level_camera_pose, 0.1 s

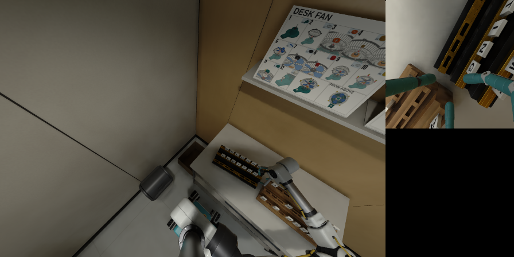R 498 968 214, 0 100 0, 57 0 82, 49, tips 0 -31 199, 27 16 199, -27 15 200. Base. Camera 1126, 0 83 56, 100 0 0
R624742303500600500557500582049t500500500i500500500m500500500 B500500500

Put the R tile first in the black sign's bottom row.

R628745287500600500563500578049m499500500
